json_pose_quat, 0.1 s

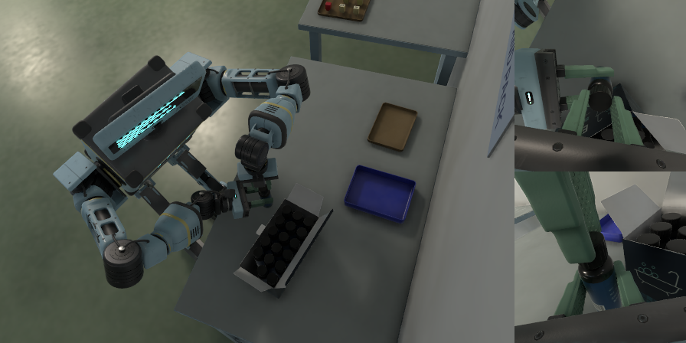R 482 102 914, 55 79 -27, 82 -57 0, 36. L 477 96 976, 1 0 -100, 71 70 0, 29. Base. Camera 985 -257 2136, -41 28 -86, 75 65 -14
{"right": {"position": [0.482, 0.102, 0.914], "rotation": [0.282, -0.704, -0.370, -0.537], "gripper": 0.036}, "left": {"position": [0.477, 0.096, 0.976], "rotation": [0.004, 0.385, 0.923, 0.001], "gripper": 0.029}, "base": [0.000, 0.000, 0.000]}

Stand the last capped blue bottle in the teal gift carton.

{"right": {"rotation": [0.286, -0.702, -0.375, -0.534], "gripper": 0.033}, "left": {"rotation": [0.004, 0.391, 0.920, 0.001], "gripper": 0.027}, "base": [0.001, -0.032, 0.000]}
